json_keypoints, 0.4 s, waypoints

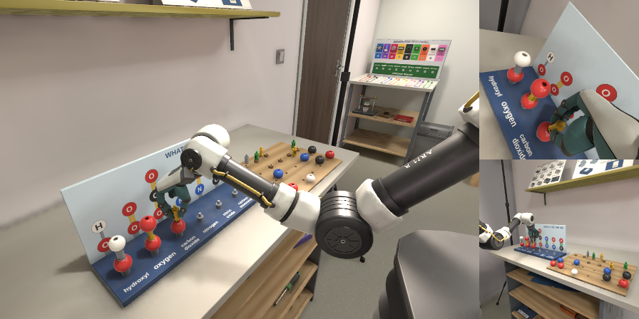R 608 -208 101, -1 0 -100, 99 13 -1, 10, tips 15 33 123, 25 58 125, 7 60 125, -10 43 56, -22 42 51. Base. Camera 280 228 520, 29 -84 -46, -95 -32 -2
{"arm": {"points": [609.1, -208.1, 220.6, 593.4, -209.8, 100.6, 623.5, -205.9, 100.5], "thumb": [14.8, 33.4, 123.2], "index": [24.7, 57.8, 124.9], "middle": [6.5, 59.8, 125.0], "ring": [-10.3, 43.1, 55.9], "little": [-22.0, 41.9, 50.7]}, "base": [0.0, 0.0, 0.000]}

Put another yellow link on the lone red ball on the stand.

{"arm": {"points": [609.3, -207.7, 213.6, 598.8, -208.7, 93.7, 618.6, -206.1, 93.6], "thumb": [16.3, 50.9, 116.7], "index": [22.2, 47.8, 121.1], "middle": [6.0, 51.2, 121.4], "ring": [-10.7, 42.7, 55.5], "little": [-21.6, 41.9, 50.7]}}
